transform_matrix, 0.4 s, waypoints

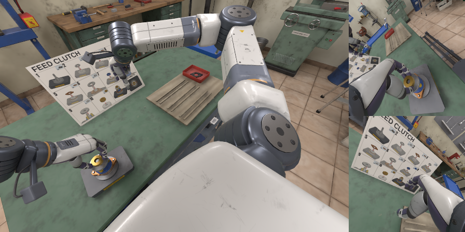R 578 -268 193, 0 0 -100, 98 -19 0, 69, tips 15 5 124, 24 89 126, 6 89 125, -10 40 66, -22 39 60. L 399 -7 114, 0 0 -100, -3 100 0, 28, tips 15 -24 125, 24 -66 126, 6 -67 125, -10 -43 56, -22 -42 50. Base. Camera 99 -57 549, 41 -47 -78, -75 -66 0
right matrix: 0.186 0.983 0.004 0.578 0.983 -0.186 0.001 -0.268 0.001 0.004 -1.000 0.193; gripper: 0.069; thumb: 0.015 0.005 0.124; index: 0.024 0.089 0.126; middle: 0.006 0.089 0.125; ring: -0.010 0.040 0.066; little: -0.022 0.039 0.060
left matrix: -1.000 -0.027 -0.002 0.399 -0.027 1.000 0.002 -0.007 0.002 0.002 -1.000 0.114; gripper: 0.028; thumb: 0.015 -0.024 0.125; index: 0.024 -0.066 0.126; middle: 0.006 -0.067 0.125; ring: -0.010 -0.043 0.056; little: -0.022 -0.042 0.050
base: 0.000 0.000 0.000

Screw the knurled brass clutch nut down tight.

right thumb: 0.015 0.004 0.124; middle: 0.006 0.090 0.125; little: -0.021 0.039 0.059
left matrix: -0.903 0.429 0.000 0.399 0.429 0.903 0.003 -0.009 0.001 0.003 -1.000 0.114; gripper: 0.013; thumb: 0.016 -0.042 0.120; index: 0.022 -0.055 0.123; middle: 0.006 -0.061 0.123; little: -0.021 -0.041 0.051
